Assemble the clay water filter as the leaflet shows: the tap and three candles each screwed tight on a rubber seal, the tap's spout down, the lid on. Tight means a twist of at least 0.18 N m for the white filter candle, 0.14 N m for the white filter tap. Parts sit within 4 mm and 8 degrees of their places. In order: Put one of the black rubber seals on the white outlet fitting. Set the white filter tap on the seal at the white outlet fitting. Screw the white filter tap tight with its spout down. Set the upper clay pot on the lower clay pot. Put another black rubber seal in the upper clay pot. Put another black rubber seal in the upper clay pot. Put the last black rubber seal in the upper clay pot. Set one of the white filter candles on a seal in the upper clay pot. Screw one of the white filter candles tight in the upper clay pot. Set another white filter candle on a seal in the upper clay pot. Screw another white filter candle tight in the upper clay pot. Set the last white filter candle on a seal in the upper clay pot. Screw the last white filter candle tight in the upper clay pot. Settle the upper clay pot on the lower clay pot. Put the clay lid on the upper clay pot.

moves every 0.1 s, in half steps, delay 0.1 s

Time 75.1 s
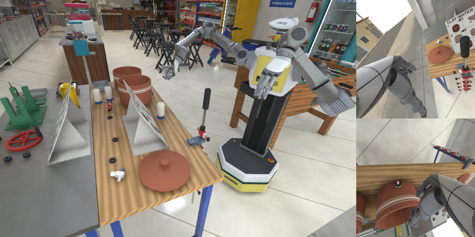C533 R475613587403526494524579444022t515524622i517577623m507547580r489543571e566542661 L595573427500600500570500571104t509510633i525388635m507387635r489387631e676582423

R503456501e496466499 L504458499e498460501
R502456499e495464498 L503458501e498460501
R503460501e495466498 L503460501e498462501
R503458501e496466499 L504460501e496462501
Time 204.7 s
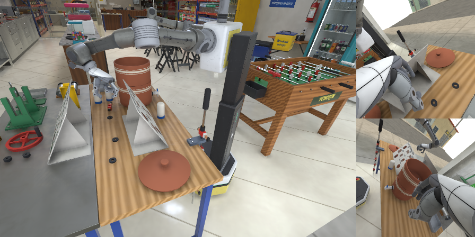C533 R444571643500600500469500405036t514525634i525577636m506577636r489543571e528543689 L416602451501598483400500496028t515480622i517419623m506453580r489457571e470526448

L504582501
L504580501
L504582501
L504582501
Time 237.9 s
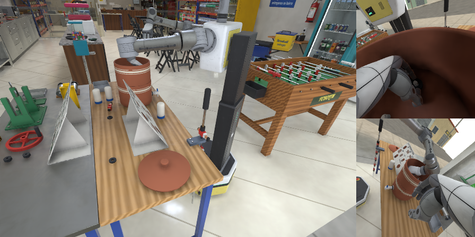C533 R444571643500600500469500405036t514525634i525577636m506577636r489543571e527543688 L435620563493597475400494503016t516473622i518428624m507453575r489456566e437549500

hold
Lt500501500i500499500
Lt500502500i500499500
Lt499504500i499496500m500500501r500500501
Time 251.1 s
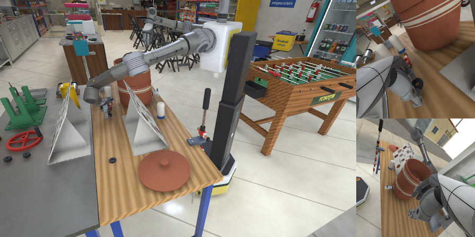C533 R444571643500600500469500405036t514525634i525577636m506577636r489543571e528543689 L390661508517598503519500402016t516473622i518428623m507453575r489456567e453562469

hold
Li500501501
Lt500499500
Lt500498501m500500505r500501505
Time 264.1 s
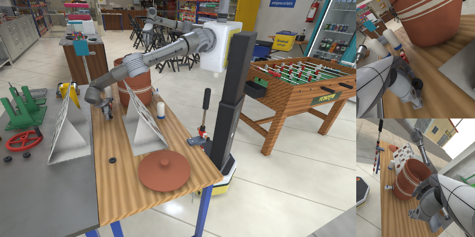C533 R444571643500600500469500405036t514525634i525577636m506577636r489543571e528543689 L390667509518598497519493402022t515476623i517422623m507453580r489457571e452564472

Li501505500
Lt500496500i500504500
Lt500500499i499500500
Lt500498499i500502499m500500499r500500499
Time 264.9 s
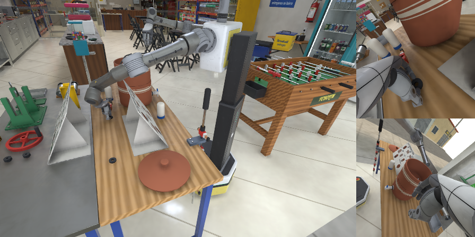C533 R444571643500600500469500405036t514525634i525577636m506577636r489543571e528543689 L390667509518598496519493402016t516472622i518426623m507453577r489456568e452564472

hold
Lm500500499
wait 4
L503496501
hold
hold
L504496501
L504494501
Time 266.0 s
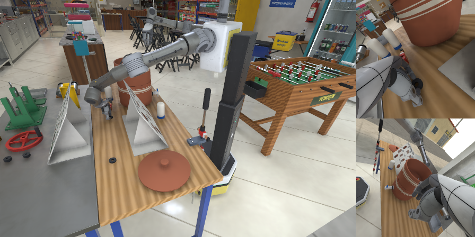C533 R444571643500600500469500405036t514525634i525577636m506577636r489543571e528543689 L390667509519598496519493402016t516472622i517427623m507453575r489456567e452564472

Lt500498500r500500499
L502494499501500502500
hold
Lt500497499i501502499
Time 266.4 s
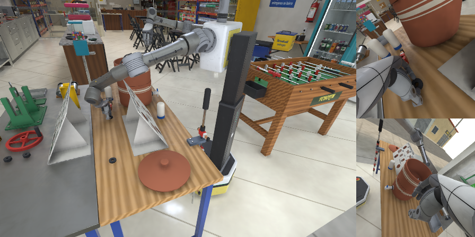C533 R444571643500600500469500405036t514525634i525577636m506577636r489543571e528543689 L390666509518598496519493402015t516472622i518427623m507453575r489456566e452564471

L503496501t500497499
L503494501
L503492501
L504490501
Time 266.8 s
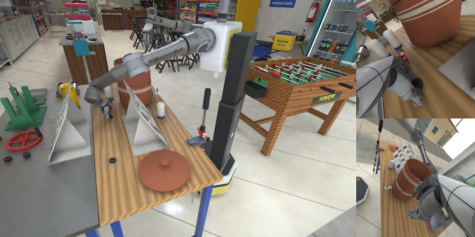C533 R444571643500600500469500405036t514525634i525577636m506577636r489543571e528543689 L390666509518598497519493402015t516472622i518427623m507453575r489456566e452563471

L504488501
L504484501
L503480501
L503478501
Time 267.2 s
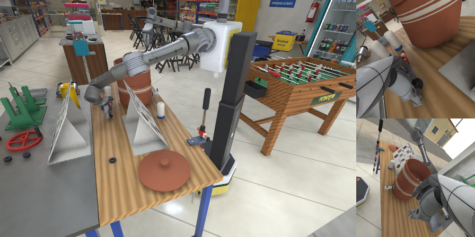C533 R444571643500600500469500405036t514525634i525577636m506577636r489543571e528543689 L391664509518598496519493402015t516472622i518427623m507453575r489456566e452562470

L503482501e494492507
L502488499
L503492501
hold
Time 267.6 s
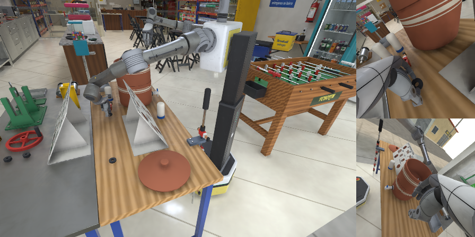C533 R444571643500600500469500405036t514525634i525577636m506577636r489543571e528543689 L390661509518598496519493402015t516472622i518427623m507453575r489456566e452559469

hold
hold
L504488501
L504476501
L503456501
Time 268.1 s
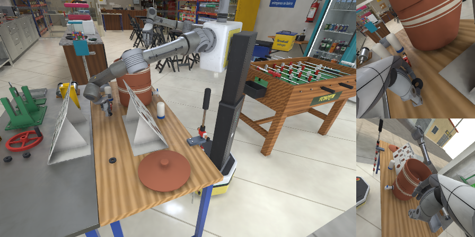C533 R444571643500600500470500405036t514525634i525577636m506577636r489543571e528543689 L390660509518598496519493402015t516472622i518427623m507453575r489456566e452558468

L502438499
L504424501
L504416501e505450485
L503414501e503450490
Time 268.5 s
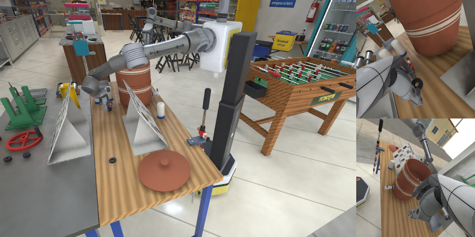C533 R444571643500600500469500405036t514525634i525577636m506577636r489543571e528543689 L391648509518598496519493402015t516472622i518427623m507453575r489456566e454550464

L503414501
L503412501
L502412499
L502412499
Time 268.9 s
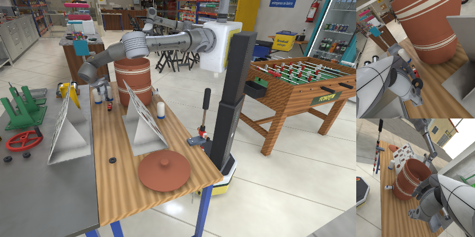C533 R444571643500600500469500405036t514525634i525577636m506577636r489543571e528543689 L391629509517598496519493402015t516472622i518427623m507453575r489456566e457538460

L503412501
L503412501
L504414501
L507414506e504468501
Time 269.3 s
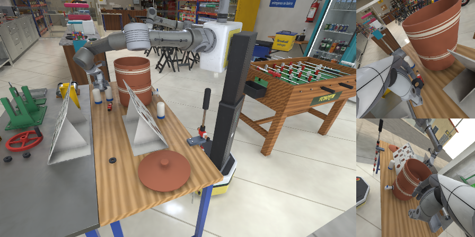C533 R444571643500600500470500405036t514525634i525577636m506577636r489543571e528543689 L390611508517598496519493402015t516472622i518427623m507453575r489456566e460529457

L509414514
L516416532
L525422551502500499500
L532426569502498499500
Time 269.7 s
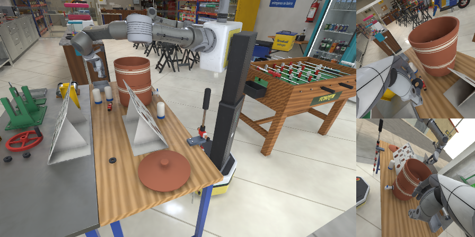C533 R444571643500600500469500405036t514525634i525577636m506577636r489543571e528543689 L392593512517598496519493402015t516472622i518427623m507453575r489456566e463522455

L538434582502498499500
L542448591504498499500
L543464593504498501500
L546480596504498501500
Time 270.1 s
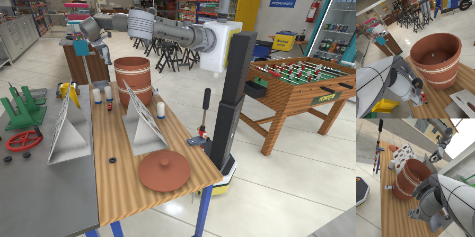C533 R444571643500600500470500405036t514525634i525577636m506577636r489543571e528543689 L399579529518598498520494402015t516472622i518427623m507453575r489456566e464518456

L547490600
L547496600504498501500e470506530
L548498602504498501500
L547498600504496501500
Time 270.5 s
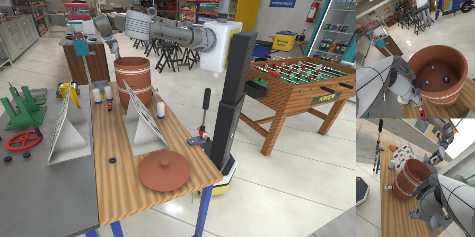C533 R444571643500600500470500405036t514525634i525577636m506577636r489543571e528543688 L408576551518598500521496402015t516472622i518427623m507453575r489456566e460519460

L547498600
L546498598504498501500
L544504592504498501500
L536518576
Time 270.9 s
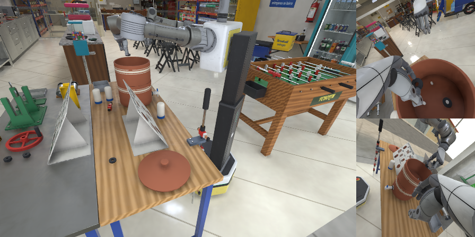C533 R444571643500600500469500405036t514525634i525577636m506577636r489543571e528543689 L418576572518598502523498403015t516472622i518427623m507453575r489456566e453522468

L527536556503498501500e473522537
L518556532e482522526
L511568513
L505572502
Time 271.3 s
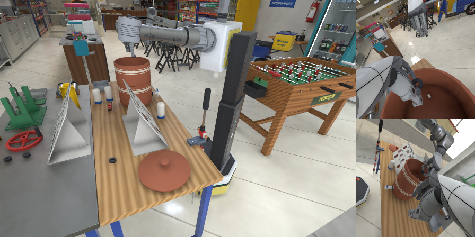C533 R444571643500600500469500405036t514525634i525577636m506577636r489543571e527543688 L424584586518598503525499403015t516471622i518427623m507453575r489456566e448526475

L503564501
L502550499501500502500
L504532501
L504516501
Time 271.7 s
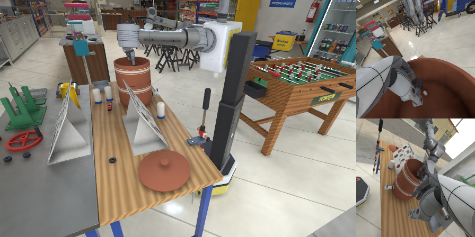C533 R444571643500600500470500405036t514525634i525577636m506577636r489543571e528543688 L424598586518598504524499403015t516471622i518427623m507453575r489456566e446532476

L504506501
hold
hold
hold
L504518501496500501500
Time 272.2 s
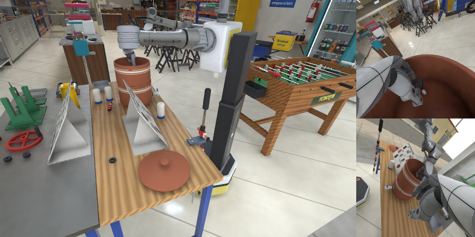C533 R444571643500600500469500405036t514525634i525577636m506577636r489543571e528543689 L424601586517598504524500403015t516471622i518427623m507453575r489456566e446534476

L504540501492500503500
L504550501491500503500
L505548502491498503500
L504538501
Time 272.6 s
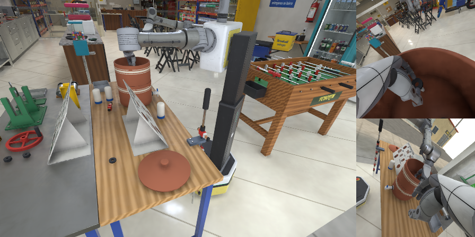C533 R444571643500600500469500405036t514525634i525577636m506577636r489543571e528543688 L424608586516599500524496403015t516471622i518427623m507453575r489456566e445537478

L504524501
L504512499
L502506499
hold
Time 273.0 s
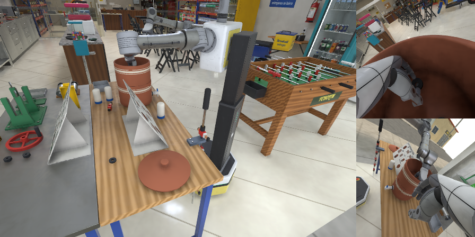C533 R444571643500600500470500405036t514525634i525577636m506577636r489543571e528543689 L424614586515599497525494403015t516471622i518427623m507453575r489456566e444541479

L503500501
L503500503
hold
L505498502
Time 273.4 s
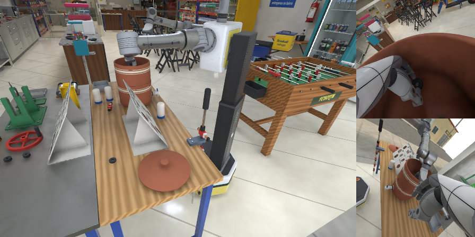C533 R444571643500600500469500405036t514525634i525577636m506577636r489543571e528543689 L424615586515599497525494403015t516472622i518427623m507453575r489456566e444541480

L507500502
L506500500
hold
L504500499
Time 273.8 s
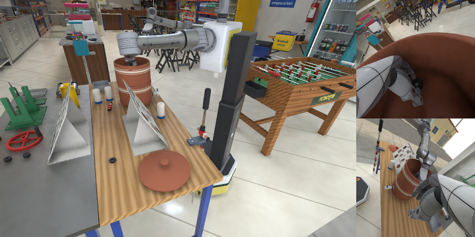C533 R444571643500600500470500405036t514525634i525577636m506577636r489543571e528543688 L424615586515599498525494403015t516471622i518427623m507453575r489456566e444541480

L501500497
L502500499
L503500501
L503504501
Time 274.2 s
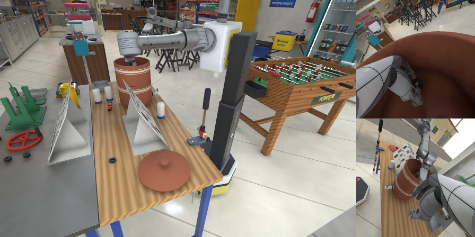C533 R444571643500600500469500405036t514525634i525577636m506577636r489543571e528543689 L424616586515599498525494403015t516471622i518427623m507453575r489456566e444542479

L503504501
L504502501
hold
hold
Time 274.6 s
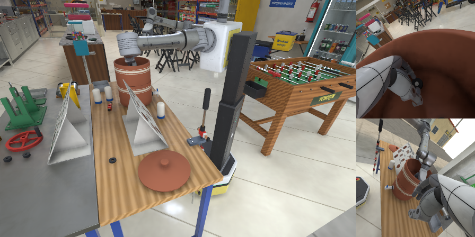C533 R444571643500600500469500405036t514525634i525577636m506577636r489543571e527543689 L424617586515599497525494403015t516471622i518427623m507453575r489456566e444542480

hold
hold
L503502501
L503506501
L504508501
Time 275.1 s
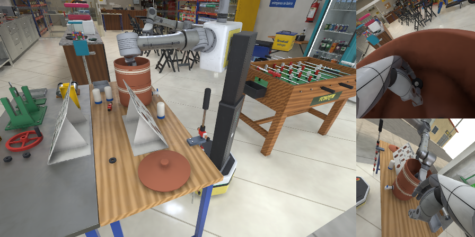C533 R444571643500600500469500405036t514525634i525577636m506577636r489543571e527543689 L424617586515599497525494403015t516471622i518427623m507453575r489456566e444542480

L504508501
L503508501
L503506501
hold
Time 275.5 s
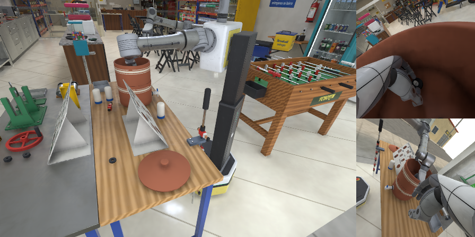C533 R444571643500600500469500405036t514525634i525577636m506577636r489543571e527543689 L424619586515599497525494403015t516471622i518427623m507453575r489456566e444544480

hold
hold
Lt501499500i500501500
Lt500499500i500501500
Lt500501500i500499500
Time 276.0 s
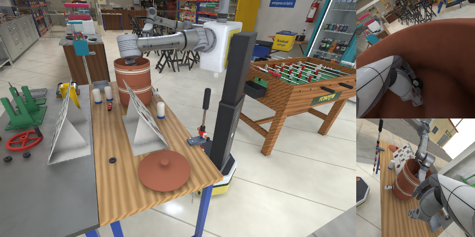C533 R444571643500600500469500405036t514525634i525577636m506577636r489543571e527543689 L424620586515599497525494403015t516471622i518427623m507453575r489456566e444544480

hold
Lt500502500i500498500
Lt500502500
Lt500503500i500496500
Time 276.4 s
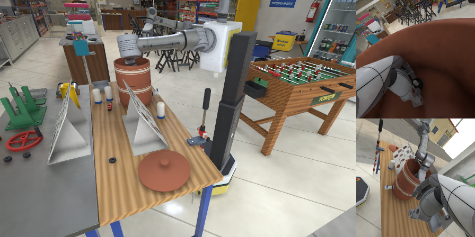C533 R444571643500600500469500405036t514525634i525577636m506577636r489543571e527543689 L424620586515599498525494403016t516472622i518426623m507453575r489456566e444544480

Li500496500
Li500495500
Li499496500
L503498503i499496500
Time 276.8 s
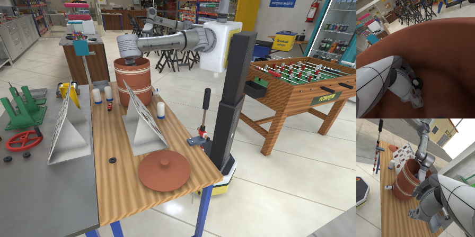C533 R444571643500600500470500405036t514525634i525577636m506577636r489543571e528543688 L424620585515599498525494403020t516475622i518424623m507453575r489456566e444544480

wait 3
L503496503
Li500496500
L503488503
L503474503
L504458505e496474506
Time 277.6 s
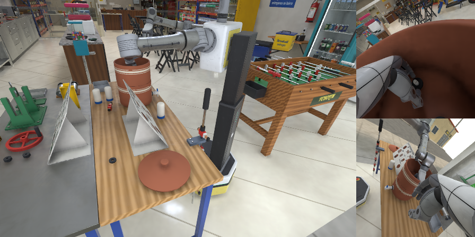C533 R444571643500600500469500405036t514525634i525577636m506577636r489543571e528543689 L424619585515599498526494404021t516475622i517422623m507453575r489456566e444544480

L504448505i500498500
L504436505
L504422505
L504412505i501498500
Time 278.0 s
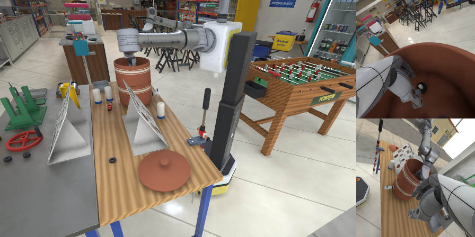C533 R444571643500600500469500405036t514525634i525577636m506577636r489543571e528543689 L424608585515599498526494404021t516475622i517423623m507453575r489456566e445538479

L504404505
L504400505
L503400503
L504416501t500501500i499501500m500500502r500501503e502462506
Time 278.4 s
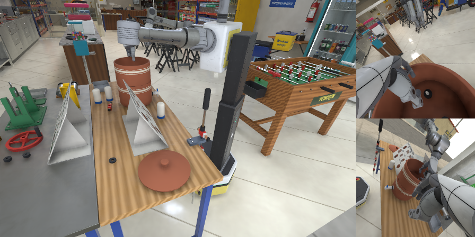C533 R444571643500600500469500405036t514525634i525577636m506577636r489543571e528543689 L424588586515599498526494403022t516475622i518421623m507453575r489456566e446529477

L504438499m500500504r500501504
L504460499r500501504
L502480499m500500503
L503490501i500501501r500500502
